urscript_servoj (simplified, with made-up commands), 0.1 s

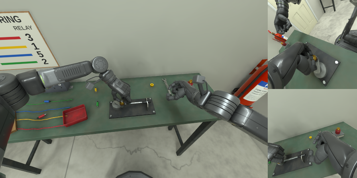R joints 37 59 -43 133 -147 56 -75, 451 -139 1007, 26 72 -64, 94 -34 0, 15, tips 17 26 106, 17 68 108, 6 44 74, -10 40 66, -22 39 60. L joints 84 35 -92 86 118 -65 -66, 449 74 924, -1 -1 -100, 32 95 -1, 8, tips 18 -31 106, 18 -63 108, 6 -43 74, -10 -41 63, -22 -40 57. Torso joints 313. Head 2 45. Camera 86 2 1405, 69 2 -72, 3 -100 0
right: servoj([0.6479, 1.0359, -0.7556, 2.3162, -2.5611, 0.9740, -1.3124])
right: rq_move(215)
right: set_thumb([0.017, 0.026, 0.106])
right: set_index([0.017, 0.068, 0.108])
right: set_middle([0.006, 0.044, 0.074])
right: set_ring([-0.010, 0.040, 0.066])
right: set_little([-0.022, 0.039, 0.060])
left: servoj([1.4639, 0.6045, -1.6019, 1.5013, 2.0654, -1.1406, -1.1583])
left: rq_move(235)
left: set_thumb([0.018, -0.031, 0.106])
left: set_index([0.018, -0.063, 0.108])
left: set_middle([0.006, -0.043, 0.074])
left: set_ring([-0.010, -0.041, 0.063])
left: set_little([-0.022, -0.040, 0.057])
set_torso([0.313])
set_head([0.0314, 0.7789])

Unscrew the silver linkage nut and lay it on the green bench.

right: servoj([0.6485, 1.0365, -0.7550, 2.3167, -2.5599, 0.9737, -1.3126])
right: set_thumb([0.017, 0.025, 0.106])
right: set_middle([0.006, 0.044, 0.073])
right: set_little([-0.021, 0.039, 0.060])
left: servoj([1.4563, 0.4583, -1.5735, 1.3045, 2.1175, -1.4502, -1.5729])
left: rq_move(234)
left: set_ring([-0.010, -0.041, 0.064])
left: set_little([-0.022, -0.040, 0.059])
set_head([0.0297, 0.7781])
